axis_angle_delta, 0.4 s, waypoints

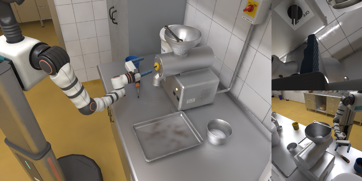R 532 -389 1033, 82 -57 2, 54 79 30, 95. Camera -430 -805 1787, 67 35 -66, 46 -89 -1

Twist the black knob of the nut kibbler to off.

position: 0.7 -3.0 -3.8; rotation: 0.70 -0.61 -0.37 26.1; gripper: 3.4
